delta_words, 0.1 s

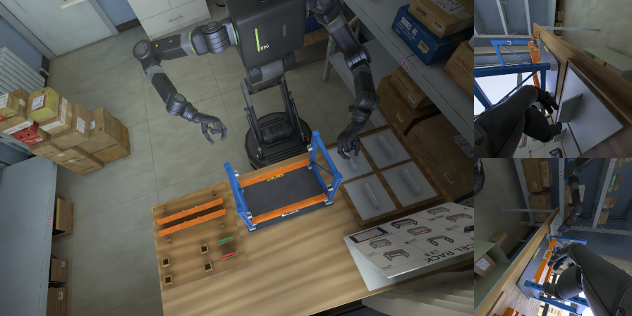R -260 892 545, 22 65 -73, 96 -1 28, 31, tips 15 24 125, 24 70 126, 6 69 125, -10 40 66, -22 39 59. L 290 1002 473, 21 64 -74, 96 0 28, 24, tips 15 -27 124, 24 -67 125, 6 -66 125, -10 -40 66, -21 -39 60. Base. Camera 1069, -17 88 44, 98 19 0

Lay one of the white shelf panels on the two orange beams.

R open 1t500500500i500501500r500500500l500500500 L down 18 tipaway 0 close 1t500500500i500500500m501500500r499500500l501500500 B500500500
